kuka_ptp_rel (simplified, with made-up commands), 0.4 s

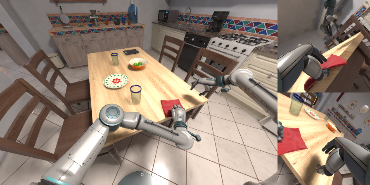R joints 108 76 75 76 -34 -70 -29, 594 -422 103, 12 10 -99, 77 62 16, 50, tips 15 15 122, 21 80 123, 4 80 123, -13 80 120, -28 82 106. L joints 87 -16 69 88 -25 105 -103, 482 -277 19, 66 -17 -74, -71 18 -68, 25, tips 15 -26 122, 21 -65 123, 4 -67 123, -12 -66 119, -28 -70 108. Torso joints 650. Camera 132 -3 541, 73 -3 -69, -4 -100 0

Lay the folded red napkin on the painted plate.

R: GRIP(49.4)
L: PTP_REL {A1 -0.07, A2 -0.16, A3 -0.34, A4 0.36, A5 0.03, A6 0.51, A7 0.10}
L: GRIP(12.0)
L: SET_thumb({thumb_x 0.1, thumb_y -5.5, thumb_z 0.1})
L: SET_index({index_x 0.0, index_y 4.1, index_z -1.1})
L: SET_middle({middle_x 0.0, middle_y 5.0, middle_z 0.0})
L: SET_ring({ring_x 0.0, ring_y 5.4, ring_z 0.0})
L: SET_little({little_x -0.2, little_y 6.7, little_z -0.1})
